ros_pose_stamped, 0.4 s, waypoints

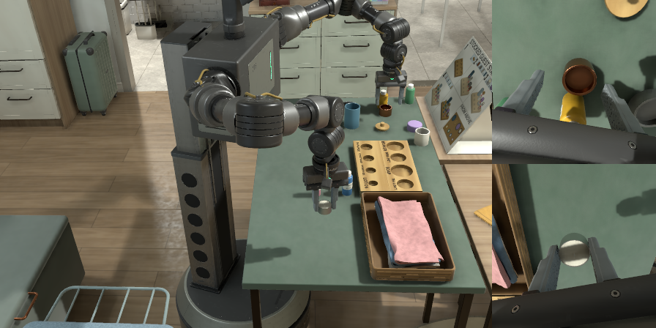R 418 -313 153, 0 0 -100, -87 -49 0, 37. L 462 498 59, 0 0 -100, -95 -31 0, 75. Base. Camera 696 -1444 1081, -34 76 -56, 93 37 -6
right_pose: {position: {x: 0.4184, y: -0.3134, z: 0.1526}, orientation: {x: -0.863, y: 0.506, z: 0.000, w: 0.000}}
right_gripper: {position: 0.0368}
left_pose: {position: {x: 0.4622, y: 0.4978, z: 0.0592}, orientation: {x: 0.808, y: -0.589, z: -0.001, w: 0.001}}
left_gripper: {position: 0.0751}
base: {forward: 0.0000, left: 0.0000, turn_left: 0.000}

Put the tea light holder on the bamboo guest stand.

right_pose: {position: {x: 0.4185, y: -0.3133, z: 0.1523}, orientation: {x: -0.863, y: 0.506, z: 0.000, w: 0.000}}
right_gripper: {position: 0.0341}
left_pose: {position: {x: 0.4539, y: 0.4962, z: 0.0523}, orientation: {x: 0.809, y: -0.588, z: -0.001, w: 0.001}}
